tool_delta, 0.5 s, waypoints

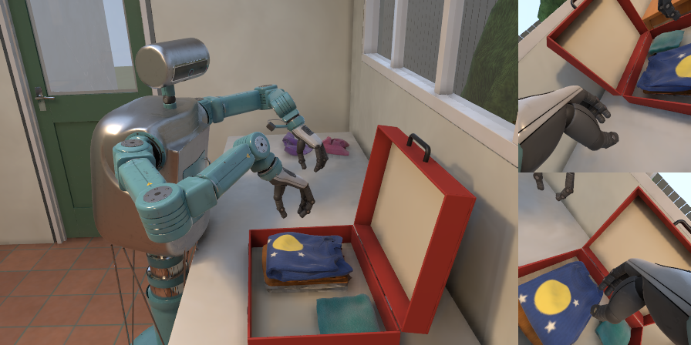R 64 526 998, 0 100 0, 97 0 25, 30, tips 15 24 124, 21 70 125, 4 70 125. L 146 526 1314, 0 100 0, -85 0 53, 30, tips 15 -24 125, 21 -69 125, 4 -69 125. Base. Camera 749, -2 38 92, 100 5 0

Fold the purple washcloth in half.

R500500500499501500499t500501500i500498500m500498500 L500500500500500500501t500500500i500500500m500500500 B473655538
